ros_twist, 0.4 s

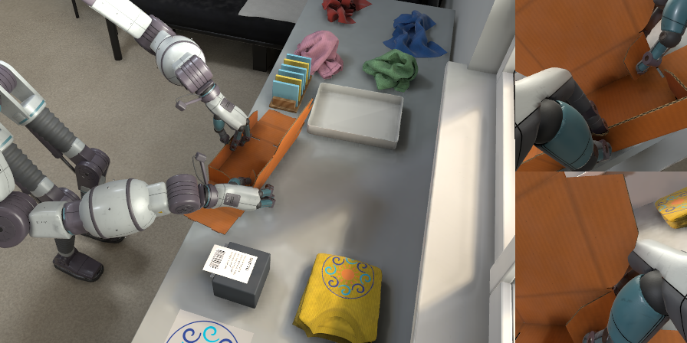R 796 -21 766, 15 81 -57, 98 -18 -1, 45, tips 22 18 153, 30 82 154, 6 84 154. L 666 108 776, 1 -1 -100, -100 1 -1, 0, tips 21 -45 152, 29 -61 154, 7 -65 153. Base. Camera 1067 -850 1830, -21 63 -75, 95 32 0

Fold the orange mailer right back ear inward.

right_twist: {linear: {x: -0.014, y: 0.006, z: -0.001}, angular: {x: 0.01, y: -0.02, z: 0.00}}
right_gripper: {position: 0.031}
right_thumb: {thumb_x: -0.001, thumb_y: 0.011, thumb_z: 0.000}
right_index: {index_x: 0.000, index_y: -0.014, index_z: 0.000}
right_middle: {middle_x: 0.000, middle_y: -0.014, middle_z: 0.001}
left_twist: {linear: {x: 0.000, y: 0.000, z: 0.000}, angular: {x: 0.00, y: 0.00, z: 0.00}}
left_gripper: {position: 0.000}
left_thumb: {thumb_x: 0.000, thumb_y: 0.000, thumb_z: 0.000}
left_index: {index_x: 0.000, index_y: 0.000, index_z: 0.000}
left_middle: {middle_x: 0.000, middle_y: 0.000, middle_z: 0.000}
cmd_vel: {linear: {x: 0.000, y: 0.000}, angular: {z: 0.000}}
